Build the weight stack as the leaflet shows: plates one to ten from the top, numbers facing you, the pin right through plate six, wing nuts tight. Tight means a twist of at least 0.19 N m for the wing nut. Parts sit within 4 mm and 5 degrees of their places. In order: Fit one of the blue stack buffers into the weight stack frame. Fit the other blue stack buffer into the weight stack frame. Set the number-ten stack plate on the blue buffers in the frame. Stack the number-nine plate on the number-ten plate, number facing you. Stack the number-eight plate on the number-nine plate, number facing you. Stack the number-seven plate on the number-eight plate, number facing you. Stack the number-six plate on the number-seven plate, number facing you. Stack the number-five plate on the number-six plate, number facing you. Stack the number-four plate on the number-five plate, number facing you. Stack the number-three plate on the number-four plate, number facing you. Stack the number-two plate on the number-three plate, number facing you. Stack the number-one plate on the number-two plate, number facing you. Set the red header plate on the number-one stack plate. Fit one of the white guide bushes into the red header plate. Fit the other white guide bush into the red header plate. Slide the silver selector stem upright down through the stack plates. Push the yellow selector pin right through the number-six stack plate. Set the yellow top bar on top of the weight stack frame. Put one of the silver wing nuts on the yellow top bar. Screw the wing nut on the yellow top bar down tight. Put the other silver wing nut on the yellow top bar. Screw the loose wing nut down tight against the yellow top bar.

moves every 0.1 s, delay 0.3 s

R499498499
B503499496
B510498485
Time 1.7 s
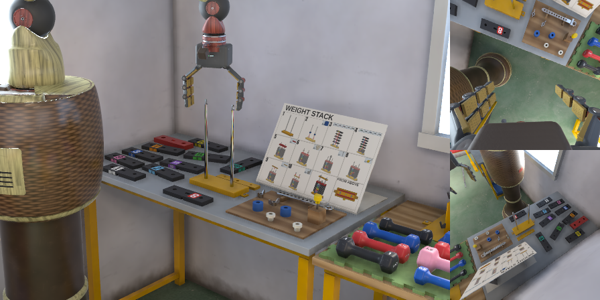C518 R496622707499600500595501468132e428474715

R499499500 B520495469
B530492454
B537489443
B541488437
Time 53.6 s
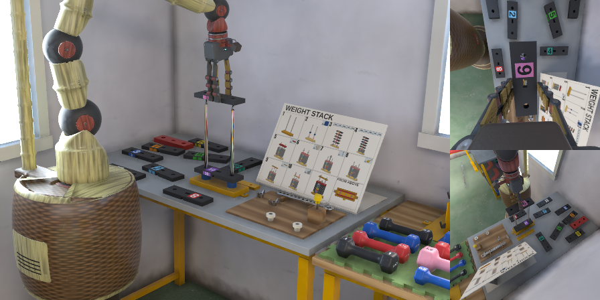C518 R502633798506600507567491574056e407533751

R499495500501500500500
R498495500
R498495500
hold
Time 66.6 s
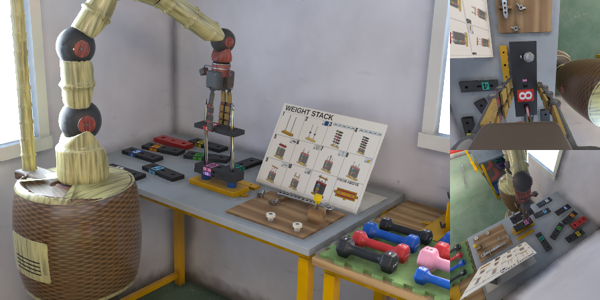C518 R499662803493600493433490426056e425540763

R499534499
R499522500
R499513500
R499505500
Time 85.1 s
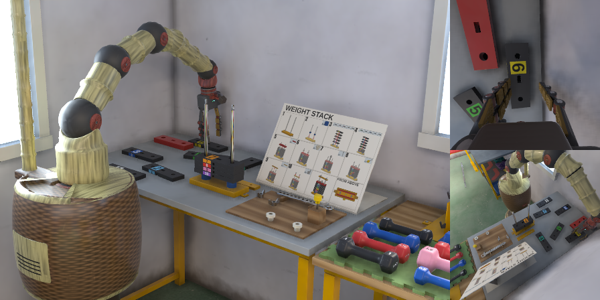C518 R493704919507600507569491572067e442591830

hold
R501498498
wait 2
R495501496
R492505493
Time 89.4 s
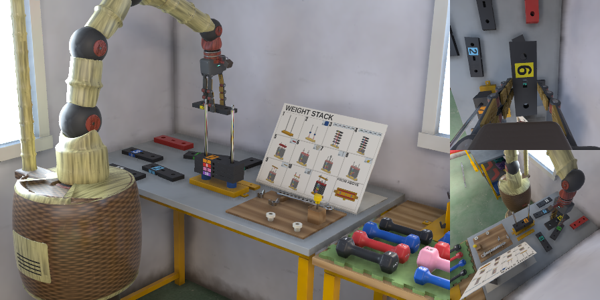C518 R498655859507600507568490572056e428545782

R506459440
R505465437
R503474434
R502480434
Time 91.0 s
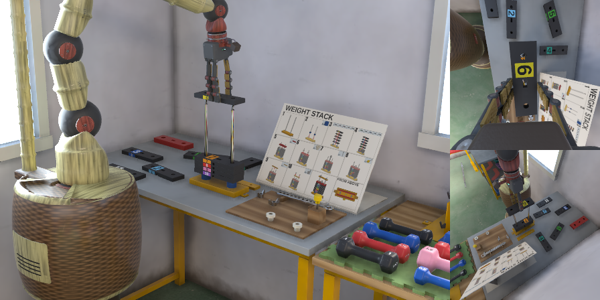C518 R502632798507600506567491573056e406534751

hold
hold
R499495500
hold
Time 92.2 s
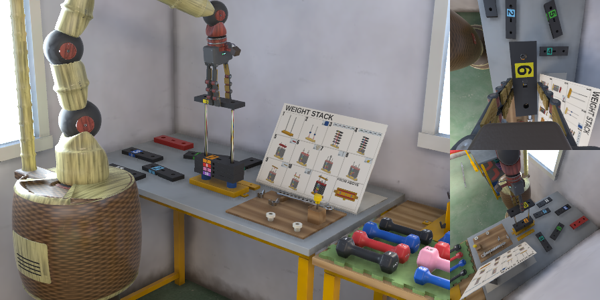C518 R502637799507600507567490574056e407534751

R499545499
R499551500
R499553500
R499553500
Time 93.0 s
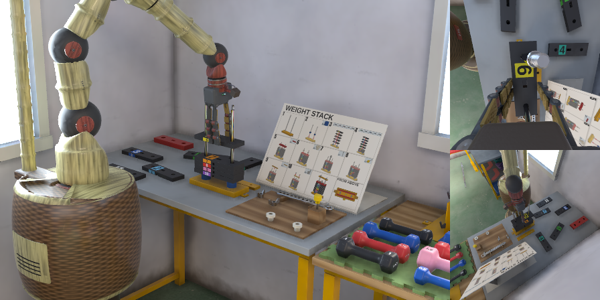C518 R502672799507600507567491574056e420540758

R499506500
R499500500
hold
hold
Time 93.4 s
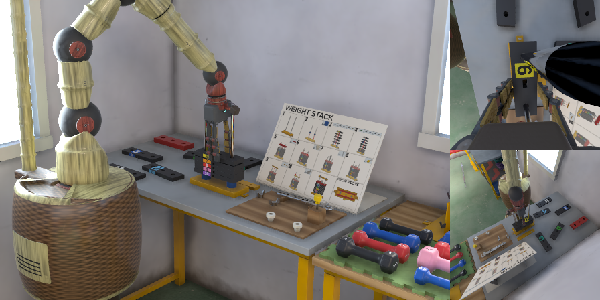C518 R502685799507600507566490574056e428544761

R499499500500500499511
hold
R499498500
hold
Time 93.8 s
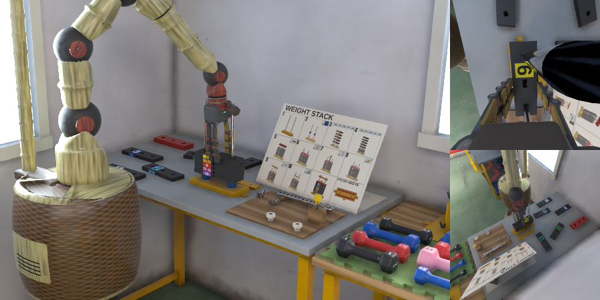C518 R502685799506600506567491574056e428544762

hold
R499498500501500499500
hold
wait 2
R498499498
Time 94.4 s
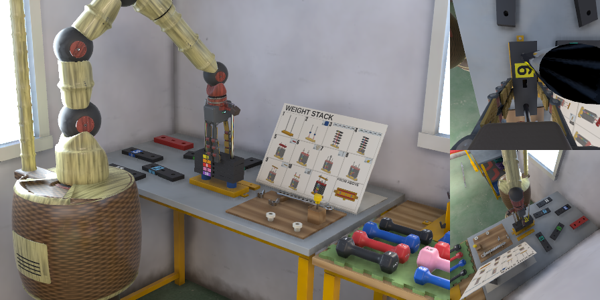C518 R502685799506600506567491574056e429544762

hold
hold
hold
hold
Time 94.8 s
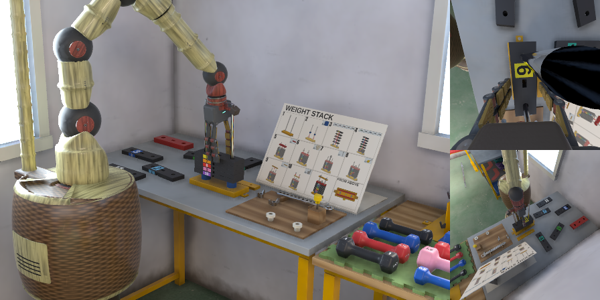C518 R502685800507600507566490574067e428544762

hold
R498499499
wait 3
R499487500500500500503
R500475500
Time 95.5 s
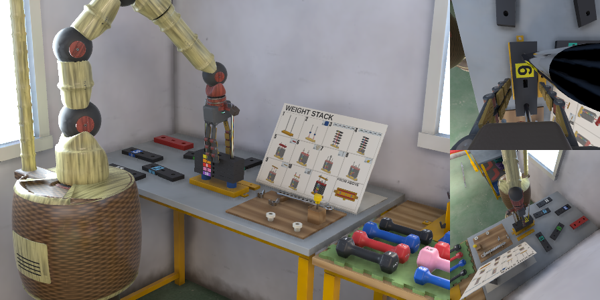C518 R502685799507600507566490574067e428544761

R503465503
R507466509
R520476523
R528490536
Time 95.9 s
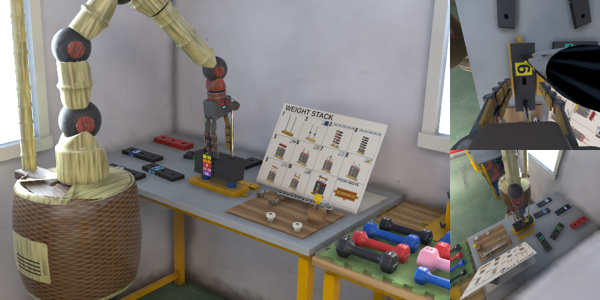C518 R502679799507600507567490574067e425543760

R527503545500498501500
R516508550500496500500
R499513555501492500500
R485517559501490499500
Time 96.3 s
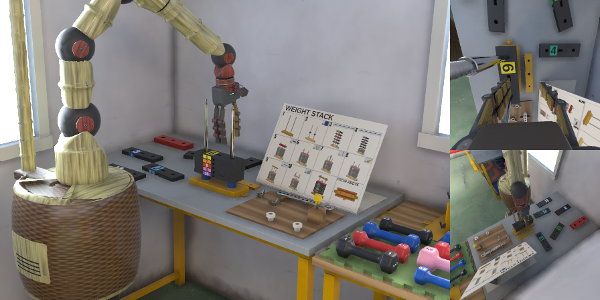C518 R510671810507600506566491574070e428543763

R478521561501489499500
R476523561501490500500
R477523561502490500500
R477524561502490500500
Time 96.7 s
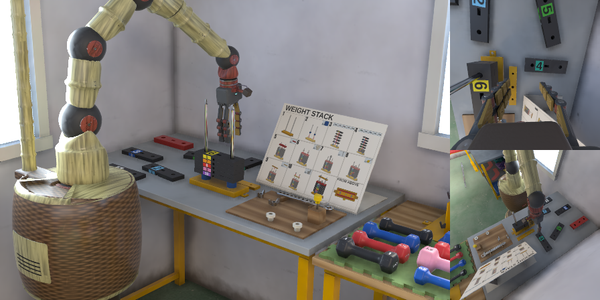C518 R510678833506600506558492581070e436548775

R477524560502490500500
R477526559501490500500
R479526553501492500500
R481526545501494500500
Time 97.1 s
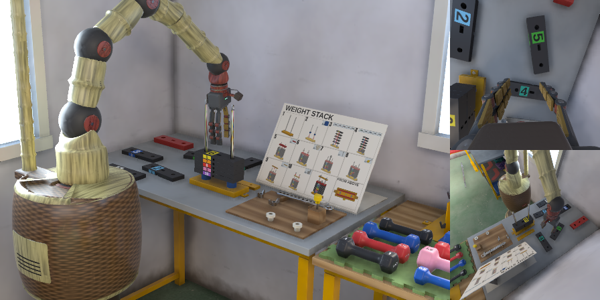C518 R502688858504600507546492588070e439556789

R488525528
R494522512502498500500
R498513501
hold
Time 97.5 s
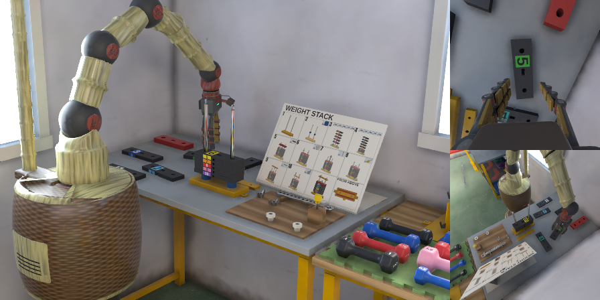C518 R494699879504600507537492593070e440566805

hold
R500499499
hold
R501499499
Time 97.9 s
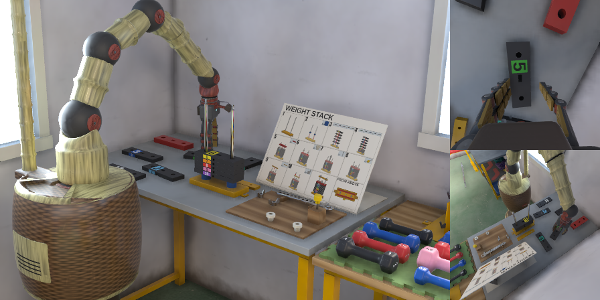C518 R493704880503600508536491593070e441569808

R502499499
hold
hold
hold
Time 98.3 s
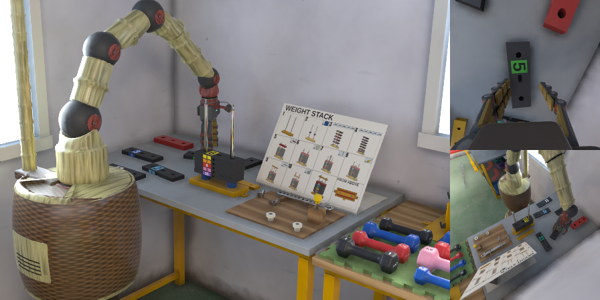C518 R493704880503600509536491593070e441570808

R496501495
R493505493
R493509493
R496511495
R499513497
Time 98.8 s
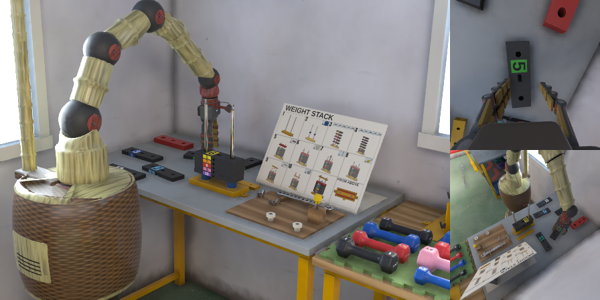C518 R493705880503600509536491593070e441570808

R500511498
R500505499
hold
R500498499
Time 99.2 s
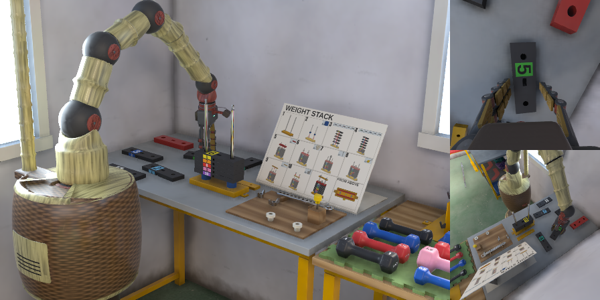C518 R491709878503600509536491593070e441571809

hold
hold
hold
hold
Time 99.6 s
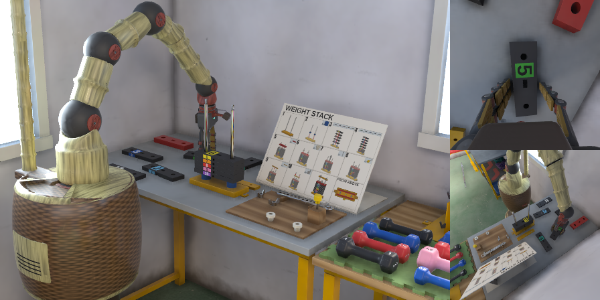C518 R491711878503600509536491593070e442572809

R500497498
hold
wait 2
R500498500500500500460
R500498499500500500460
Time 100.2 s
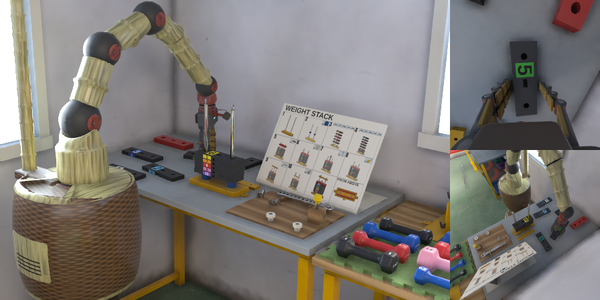C518 R491711878503600509536491593070e442572809

R500498499500500500460
hold
R500498499500500500460
R500498499500500500460
R500499499500500500490
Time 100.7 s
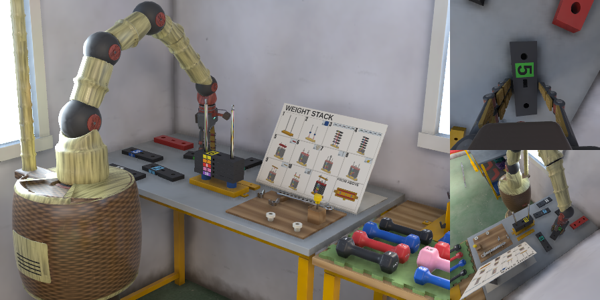C518 R491711878503600509536491593063e442572809

R500499499500500500490
R500499499500500500490
hold
R500497499
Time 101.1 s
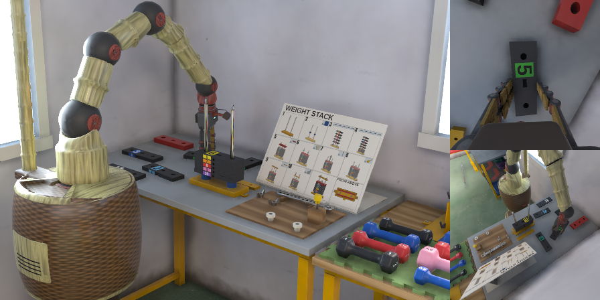C518 R491711878504600509536491593056e442572809

R500489499
R500477498
R500461499
R501450496501501500500
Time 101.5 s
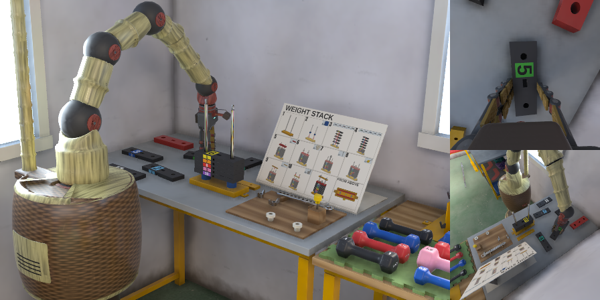C518 R491711878504600508536491593056e442572809

R502444484501502501500
R505443472501503501500
R507442463500503500500
R507445459500504500500
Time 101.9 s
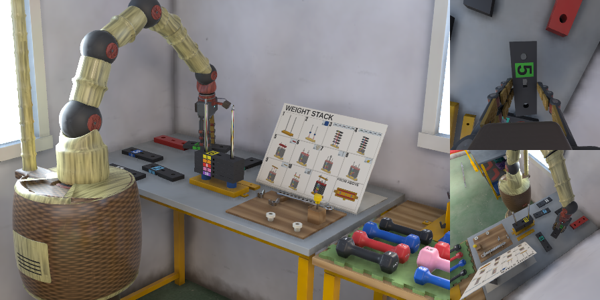C518 R491698877504600508536491593056e439566805

R507445459500504500500
R507445459500504500500
R507444459500504500500
R507445459500504500500
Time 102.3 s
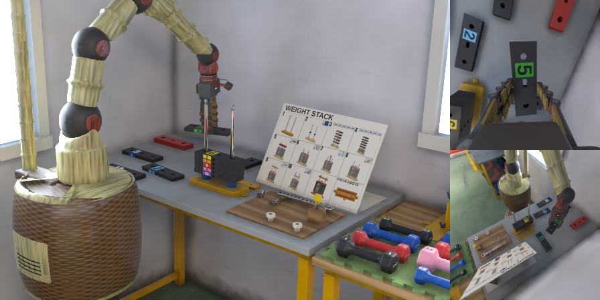C518 R493677862504600509541490591056e433553791

R507445459500505500500
R508445459499505500500
R509445459500507500500
R511446458500509500500
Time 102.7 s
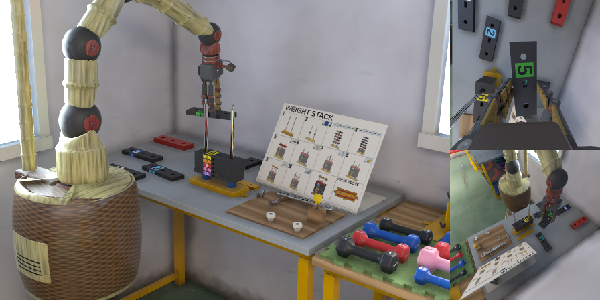C518 R496656846505600509545490589056e425543776

R512450455500511500500
R512455451500511500500
R508467444500510500500
R504479440500508500500
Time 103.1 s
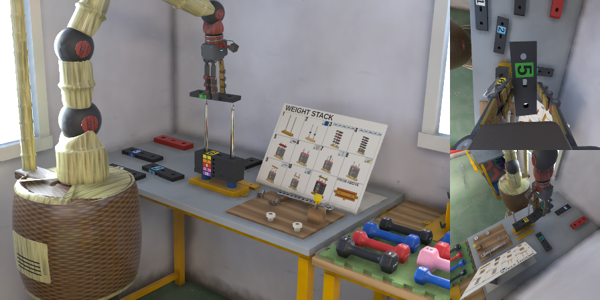C518 R499636830506600508555490583056e417537763

R501492445499505500500
R500499457499503500500
R499509475499502500500
R500513489
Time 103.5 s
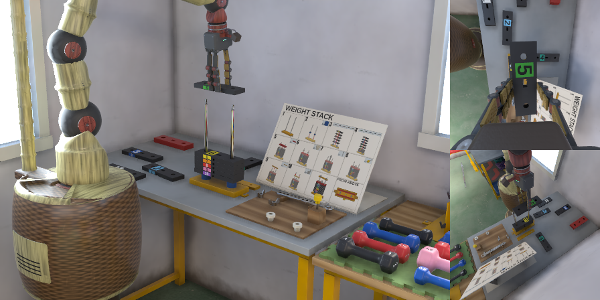C518 R502626807506599508565490576056e409534754

R499509497
hold
hold
hold
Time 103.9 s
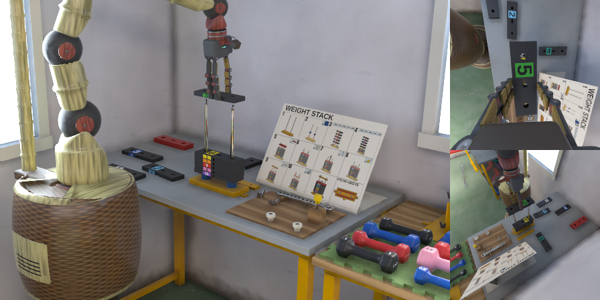C518 R502632798507600506566491574056e406534751

hold
hold
R499496500
R498496500
